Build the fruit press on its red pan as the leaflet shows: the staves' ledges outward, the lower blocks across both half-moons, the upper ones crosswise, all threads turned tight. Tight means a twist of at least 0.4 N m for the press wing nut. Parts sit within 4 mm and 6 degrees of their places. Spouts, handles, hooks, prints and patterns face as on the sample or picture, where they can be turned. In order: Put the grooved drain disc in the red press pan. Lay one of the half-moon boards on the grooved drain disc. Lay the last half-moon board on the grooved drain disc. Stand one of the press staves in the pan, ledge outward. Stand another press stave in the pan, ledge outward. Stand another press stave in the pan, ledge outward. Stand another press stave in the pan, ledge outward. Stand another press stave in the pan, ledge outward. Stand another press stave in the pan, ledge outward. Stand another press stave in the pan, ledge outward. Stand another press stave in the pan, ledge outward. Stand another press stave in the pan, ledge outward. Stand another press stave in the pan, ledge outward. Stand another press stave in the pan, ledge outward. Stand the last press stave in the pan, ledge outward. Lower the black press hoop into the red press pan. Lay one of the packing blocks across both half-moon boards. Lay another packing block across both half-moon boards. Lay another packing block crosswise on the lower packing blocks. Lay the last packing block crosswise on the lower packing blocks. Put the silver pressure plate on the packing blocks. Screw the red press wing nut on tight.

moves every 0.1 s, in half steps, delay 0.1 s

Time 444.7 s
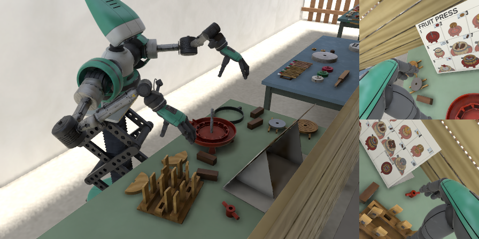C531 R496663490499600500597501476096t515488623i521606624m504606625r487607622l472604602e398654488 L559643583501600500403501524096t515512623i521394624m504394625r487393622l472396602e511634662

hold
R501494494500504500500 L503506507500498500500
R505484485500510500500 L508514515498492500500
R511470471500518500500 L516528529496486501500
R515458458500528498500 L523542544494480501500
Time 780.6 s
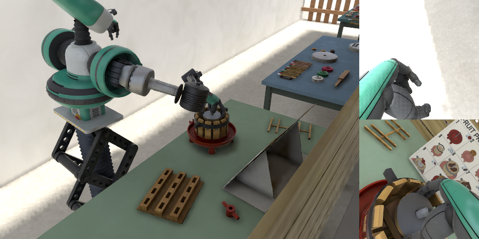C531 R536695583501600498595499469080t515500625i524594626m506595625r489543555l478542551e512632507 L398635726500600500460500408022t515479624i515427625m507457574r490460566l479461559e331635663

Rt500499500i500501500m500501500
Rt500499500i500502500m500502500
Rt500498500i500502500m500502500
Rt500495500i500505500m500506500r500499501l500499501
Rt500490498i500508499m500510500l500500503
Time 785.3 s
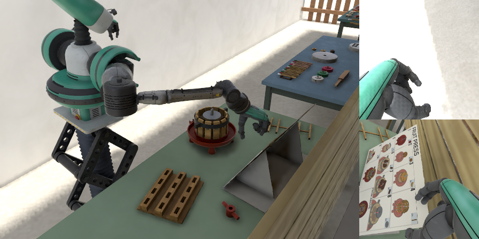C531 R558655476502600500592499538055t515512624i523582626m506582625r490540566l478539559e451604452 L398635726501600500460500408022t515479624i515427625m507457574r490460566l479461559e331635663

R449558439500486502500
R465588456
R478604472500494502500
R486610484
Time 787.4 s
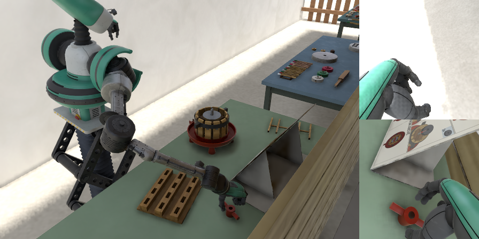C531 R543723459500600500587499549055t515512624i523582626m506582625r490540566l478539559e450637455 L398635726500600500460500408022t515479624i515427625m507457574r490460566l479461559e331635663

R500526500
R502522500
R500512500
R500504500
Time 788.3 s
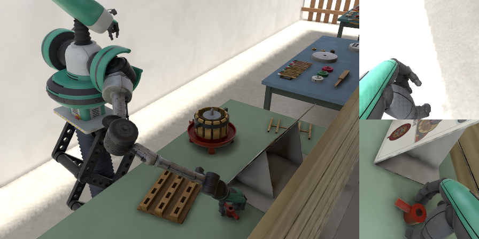C531 R543728460501600500587499549051t515514624i523580626m506580625r490540566l478539559e452640457 L398635726500600500460500408022t515479624i515427625m507457574r490460566l479461559e331635663

Rt500504500i500495500m500495500
Rt500504500i500495500m500495500
Rt500504500i500494500m500495500
Rt500504500i500494500m500495500
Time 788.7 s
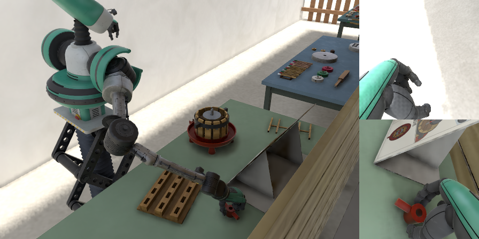C531 R543728460500600500587499549038t515519624i523572626m506573625r490540566l478539559e452640457 L398635726500600500460500408022t515479624i515427625m507457574r490460566l479461559e331635663

Rt500504500i500494500m500495500
Rt500504500i500494500m500495500
Rt500504500i500494500m500495500
Rt499500500i500499500m500495500
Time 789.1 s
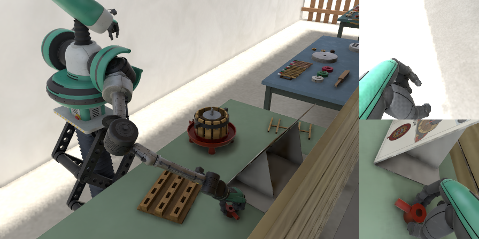C531 R543728460501600500587499549029t515522625i524567626m506567625r490540566l478539559e452640457 L398635726500600500460500408022t515479624i515427625m507457574r490460566l479461559e331635663

Rt500505499i500496499m500498499r500500499
Rt501517496i499491497m500494497r500500497l501501498
Rt502527492i498487496m500490496
R500490500t502522494i498489497m500492497r500500497l501501497
R500476500i498489497m499491497r500500497
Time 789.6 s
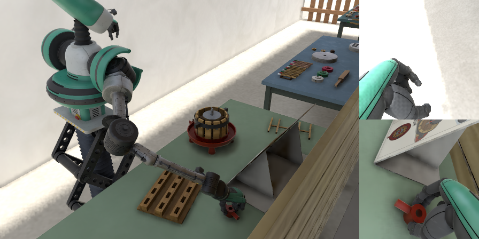C531 R543728459500600500587500549026t515524624i524565626m507566625r490540564l479540558e451640457 L398635726500600500460500408022t515479624i515427625m507457574r490460566l479461559e331635663

R500456500r500500497l500500498
R500436502502500500500i499488497r500500497l500500498
R499416506502496500500t503523493i498487496m500490496r500500497l500500498
R500404512500494500500t503526492i498485495m500489495l500501498
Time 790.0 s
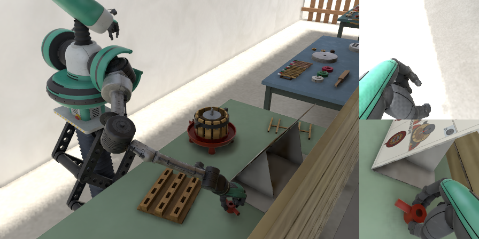C531 R543718460500600501587499549026t515524624i524565626m506566625r490540560l479540555e449633454 L398635726500600500460500408022t515479624i515427625m507457574r490460566l479461559e331635663

R499396516500492500500t504529491i498484495m500487495r500501497l500501498
R499392518500490500500l500501498
R498390522500488500500l500501498
R498390526502484500500t503529490r500501499
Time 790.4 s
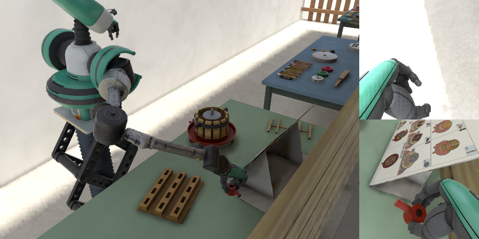C531 R543697463501600500584499555026t515524624i525565626m506565625r490541557l478541552e445622452 L398635726500600500460500408022t515479624i515427625m507457574r490460566l479461559e331635663

R497398542502478500500
R496414564500472500500
R496438586500464500500i496484494r500501499
R496464601502458500500
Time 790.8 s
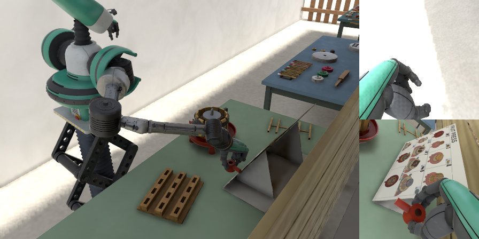C531 R543679471501600500575499566025t515525624i525565626m506565625r490542557l478542551e444617451 L398635726500600500460500408022t515479624i515427625m507457574r490460566l479461559e331635663

R494484610502454500500
R494496612500452500500
R494500614500452500500
R494502614500454500500
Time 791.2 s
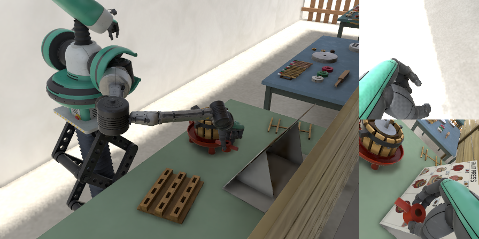C531 R541674496501600501547499588025t515525624i524566626m506565625r490542556l478542551e454617452 L398635726500600500460500408022t515479624i515427625m507457574r490460566l479461559e331635663

R494502614500454500500
R494500612500454500500
R494500612502454500500
R492500612502454500500
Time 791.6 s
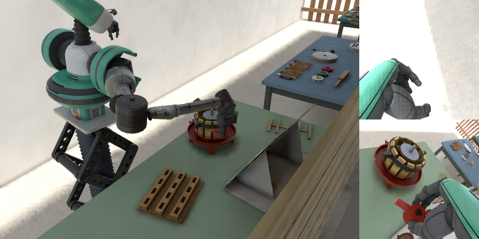C531 R540675520500600501515499599025t515525624i524566626m506565625r490542556l478542551e469617456 L398635726500600500460500408022t515479624i515427625m507457574r490460566l479461559e331635663

R492500614500454500500
R492500614500452498500
R494500614500452500500
R494500612500454500500
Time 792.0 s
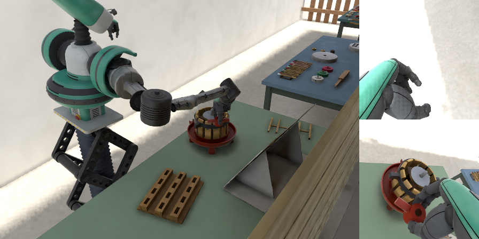C531 R539676540500600501486499599025t515525624i524566626m506565625r490542556l478542551e483616463 L398635726500600500460500408022t515479624i515427625m507457574r490460566l479461559e331635663

R492500612502454500500
R492502612502454498500
R493500606500458498500
R493500594500462500500e559486589
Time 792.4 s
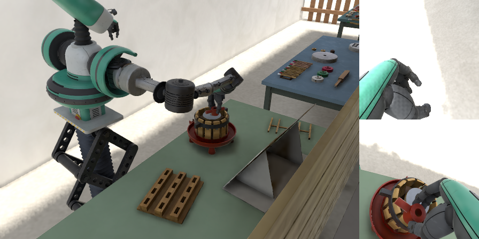C531 R537676564499600501453499589025t515525624i524566626m506565625r490542556l478542551e501614480 L398635726500600500460500408022t515479624i515427625m507457574r490460566l479461559e331635663

R494498576502470500500
R498498552502478498500
R497500530500488500500
hold
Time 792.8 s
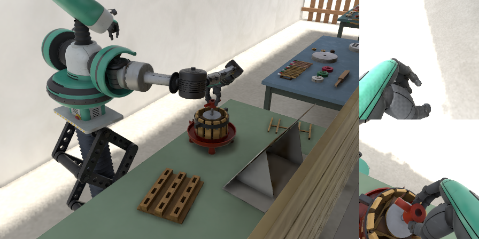C531 R536677580499600501435499576025t515525624i524566626m506565625r490542556l478542551e511612496 L398635726500600500460500408022t515479624i515427625m507457574r490460566l479461559e331635663

hold
R498498498500500498500
hold
hold
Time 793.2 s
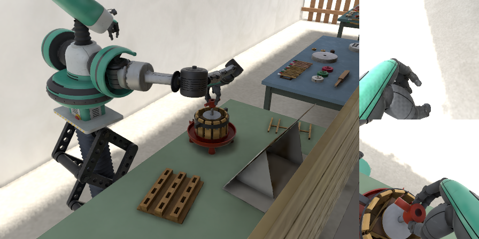C531 R536677581499600501433499574025t515525624i524566626m506565625r490542556l478542551e511612497 L398635726500600500460500408022t515479624i515427625m507457574r490460566l479461559e331635663

R500502500500496502500
R502508502499490504500
R502516502500490502500
R500522502500494502500
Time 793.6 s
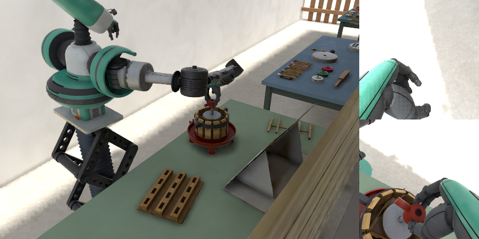C531 R536678582498600500430498571025t515525624i524566626m506565625r490542556l478542551e512613500 L398635726500600500460500408022t515479624i515427625m507457574r490460566l479461559e331635663

R498526500498496502500
R500526498
R500526500
R500524500
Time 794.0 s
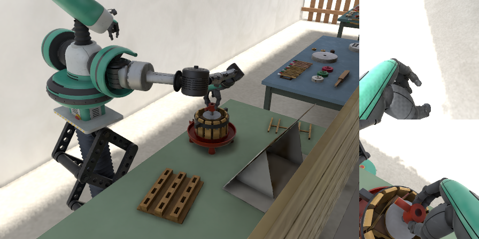C531 R536684582497600499428499570025t515525624i524566626m506565625r490542556l478542551e513614502 L398635726500600500460500408022t515479624i515427625m507457574r490460566l479461559e331635663

R500516500500504498500
R500506500502506498500
R500500500502514500500
R500498500500520500500
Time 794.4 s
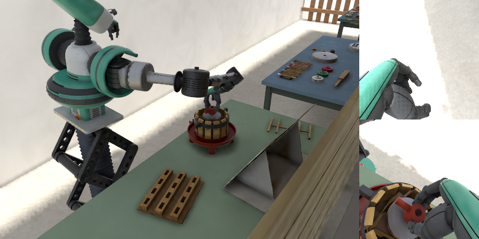C531 R536687582498600500430498572025t515525624i524566626m506565625r490542556l478542551e513615501 L398635726500600500460500408022t515479624i515427625m507457574r490460566l479461559e331635663

R500498500500528500500
R500498500500534500500
R500498500500538500500
R500498502500538500500
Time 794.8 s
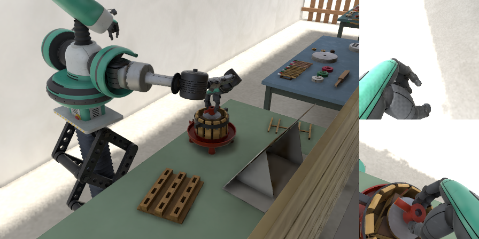C531 R536687582498600500444499583025t515525624i524566626m506565625r490542556l478542551e511615497 L398635726500600500460500408022t515479624i515427625m507457574r490460566l479461559e331635663

R500498500502536500500
R500498500502530500500
R500498502500522500500
R500498502500514500500
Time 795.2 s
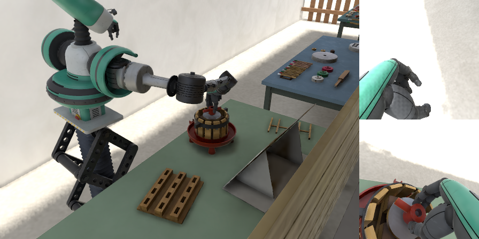C531 R536687582498600501466498594025t515525624i524566626m506565625r490542556l478542551e508615491 L398635726500600500460500408022t515479624i515427625m507457574r490460566l479461559e331635663

R500498502500508500500
hold
hold
Rt503522493i498487496m500492496 L508506489502504498500t500498500i500502500
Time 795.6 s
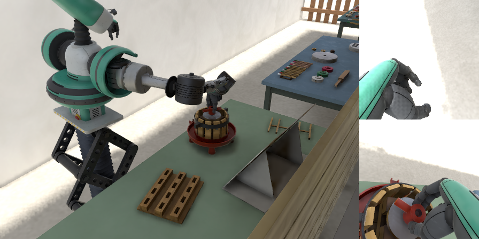C531 R536687582498600501473498596025t515525624i524565625m506565625r490542556l478542551e508615489 L398635726500600500460500408022t515479624i515427625m507457574r490460566l479461559e331635663

Rt501508499i499496499m500497499 L520514475502510498500t500495500i500504500
Rt500499500i500501500m500501500 L535526457505516497500
Rt500499500i500502500m500501500 L546534443507520497500t500496500i500504500
R493500503500500498500t500499500i500502500m500502500 L556542430509526495500t500499500i500501500
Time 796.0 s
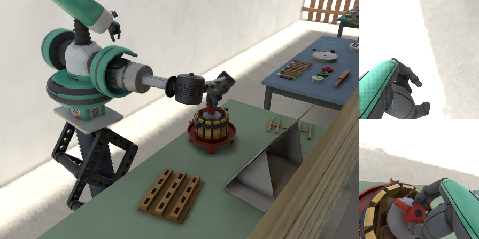C531 R536687582498600501473498596029t515522625i524566626m506565625r490542556l478542551e508615490 L404639720502600503453504412016t515475624i515431625m507457574r490460566l479461559e330639661

R485500504t500499500i500503500m500503500 L561544423509530493500t500495499i500506499m500500499r500500499l500499499
R477498502502500498500t500497499i500506500m500506500r500499501l500499501 L566548420510530491500t499500500i499500500m500500501r499500500l500499500
R471498501506500501500t502493499i500511500m500511500r500497503l500500503 L566548420510530491500t500496499i500504499m499500500r500500499
R466498507506500501500t502488499i500514500m500515500r500498506l500499503 L564548417508530491500t500501501i500500501m500500501r500500501l500500501
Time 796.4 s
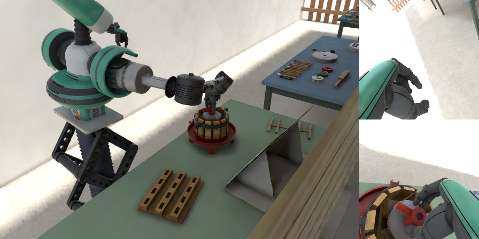C531 R534687583499600502473498596036t514518625i524570626m506569625r490542556l478541551e507615488 L415647706507599509438511422011t515472624i515434625m507457573r490460566l479461559e329646657

R464500512506500501500t501485500i500516500m500517500l501498506 L564548417508530491500t500498500i500503500r501500500
R464500524t500484500i499517499m500518500r500500503 L566548420508530491500t501493499i501507499m500500498r500500498l500500498
R470500536504500503500i499513499m500514500r500500502l500500503 L566548420506532491500t500501500i500499500m499500500r499500500l500501500
R480498547r500500502l500500502e518492529 L566548420506532491500m500500501r500500501
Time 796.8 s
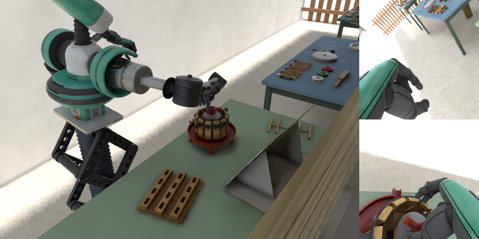C531 R527687585498600506473494596071t515503624i524589626m506589625r490540562l479539557e506615487 L429657690515598513424519438008t515470624i515437625m507457574r491460565l479461559e329653652

R492498549i500503500r500500502 L566548420506530489500l500500501
R504498551t500502501r500500502 L565548421504530488500
R514500549500502500500r500500502 L563548421504530488500
R525498545t498505501 L565548421504530488500
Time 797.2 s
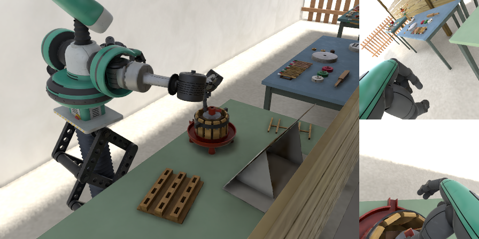C531 R524687595497600507473493596088t516494624i523597625m506597625r490540564l478539559e510614494 L443667673524596512414527457012t515472624i515434625m507457575r491460566l478461560e332660648

R533500536 L566548420504530487500
R539500523t497506501 L565548421502530486500
R545498509 L565548421502530488500
R545500495t496503500 L565548421502530488500
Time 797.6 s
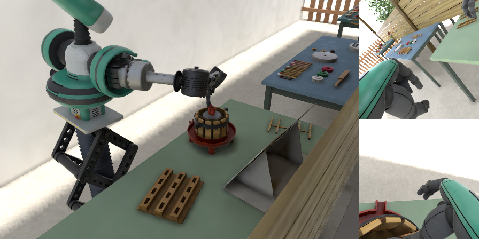C531 R531686603497600507474493596083t518498625i523597625m506597625r490540566l478539559e513615503 L459678654536593508409536480012t515472624i515434625m507457575r491460566l478461560e340669642

R543500485t495501500 L566548420500532486500
R538500476 L565548421500530486500
R532500467500502498500t495497499 L565548423500530488500
R521502459t496496499 L565548423500530488500
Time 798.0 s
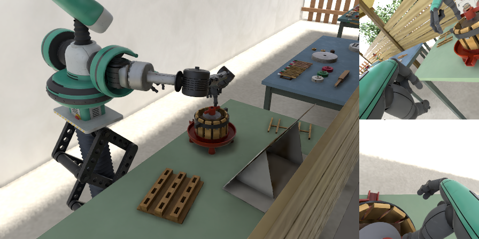C531 R540686600497600507474493596079t515502625i523597625m506597625r490540566l478539559e513616502 L473688637545590500410545500012t515472624i515434625m507457575r491460566l478461560e348674639

R511502455t497494498 L565548423498530488500
R499502455t498493499 L565548423498530488500
R489500456t500493499 L567548424496530487500
R478500460500500502500t501493499 L567548424496530487500
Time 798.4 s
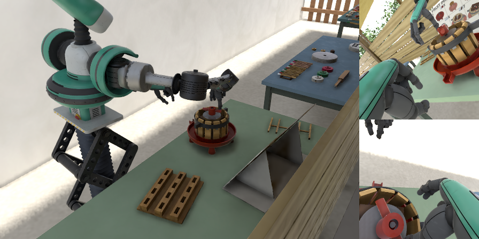C531 R542687592498600507475493597081t511501624i523597625m506597625r490540566l478539559e511616497 L485696623550586491416551517012t515472624i515434625m507457575r491460566l478461560e357675640

R469500467t503495499 L565546425496530489500e584482522
R461502477t504495499 L559542435496526489500e586476522
R458500487500502500500 L553538446495522491500e578480509
R456500499t505497500 L539528462497516493500e557494489
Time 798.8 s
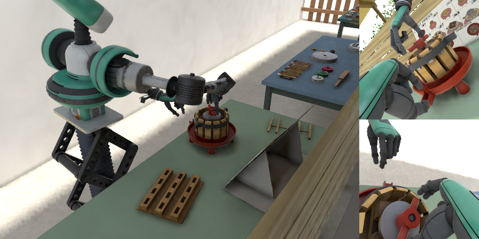C531 R535687585498600507475493597086t511496623i523597625m506597625r490540566l478539559e507616488 L500707604554581476427559534012t515472624i515434625m507457575r491460566l478461560e378671644

R454500509t506499500 L527516474499512496500
R458500520t506500501 L512508488
R463500528t506502501 L503502496
R474498538t505503501
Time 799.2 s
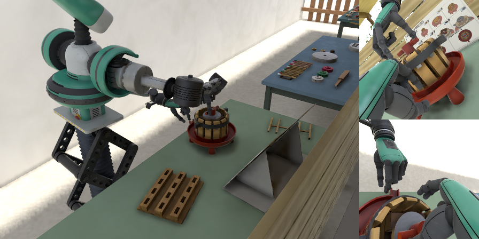C531 R527687587498600507476493597089t514492623i523597625m506597625r490540566l478539559e507616488 L505710599554579471431561539012t515472624i515434625m507457575r491460566l478461560e382672640

R483500542t504505501e517496531
R497500546500502500500t503506501e520490538
R509498546t501507501e520494542
R518498541t499507501
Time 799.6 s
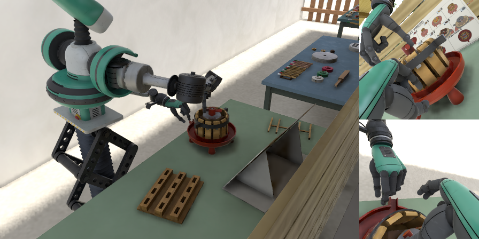C531 R524687595498600507477493597088t519493624i523597625m506597625r490540566l478539559e510615495 L505710599554579472431561538012t515472624i515434625m507457575r491460566l478461560e382672640

R526498537t498507501
R536500528t497506501 L500500500
R542500519t496505501
R544500505500502500500t495504501
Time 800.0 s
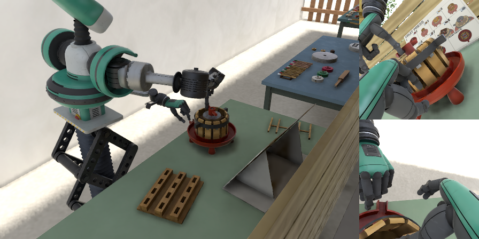C531 R529687602498600507477493597084t519498624i523597625m506597625r490540566l478539559e513615501 L505710599554579472431561538012t515472624i515434625m507457575r491460566l478461560e382672640

R545498495t494502500
R543500483t494500500
R538500476t494498499
R530500466t495496499
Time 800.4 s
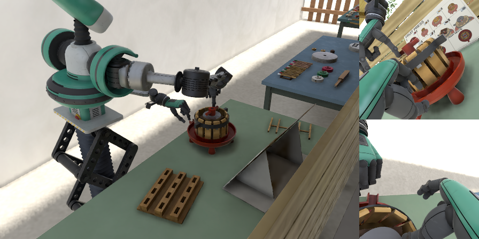C531 R539687601498600507478493597079t516503625i523597625m506597625r490540566l478539559e513616503 L505710599554579472431561538012t515472624i515434625m507457575r491460566l478461560e382672640

R521502459t496495499
R509502455t497494499
R497502455500500500500t498493499
R487500457t500493499
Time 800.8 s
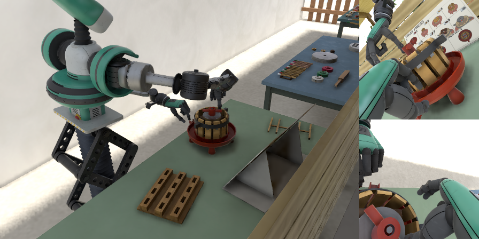C531 R542688593498600507478493597080t512501625i523597625m506597625r490540566l478539559e511616497 L505710599554579472431561538012t515472624i515434625m507457575r491460566l478461560e382672640

R478500460500502500500t501493499
R476500472t502494499
R477500482t503495499
R485500492t504496499
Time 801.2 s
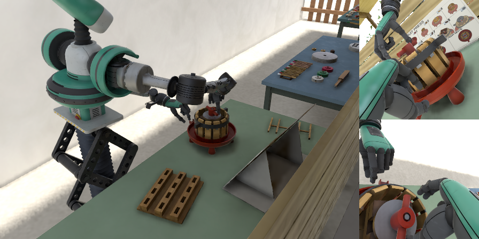C531 R539688586498600507479493597084t511497624i523597625m506597625r490540566l478539559e508616491 L505710599554579471431561538012t515472624i515434625m507457575r491460566l478461560e382672640

Rt505497499
Rt505498500
Rt505498500
hold
